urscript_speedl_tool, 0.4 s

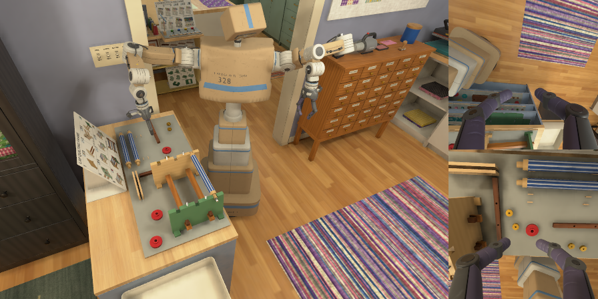R -359 891 1081, 8 100 3, -41 1 91, 39, tips 0 -28 146, 0 28 146. L 438 796 1112, 0 99 -17, 59 -14 -79, 34, tips 0 26 146, 0 -25 147. Base. Camera 1116, 2 69 73, 100 -3 0

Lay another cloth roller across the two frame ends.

speedl(in_tool([0.000, -0.004, 0.001, -0.01, 0.00, 0.00]), a=5) # right
rq_move(175) # right
set_thumb([0.000, 0.000, 0.000]) # right
set_index([0.000, 0.000, 0.000]) # right
speedl(in_tool([-0.001, 0.004, 0.003, 0.00, 0.00, 0.00]), a=5) # left
rq_move(185) # left
set_thumb([0.000, 0.000, 0.000]) # left
set_index([0.000, 0.000, 0.000]) # left
set_base([-0.047, -0.021, 0.000])
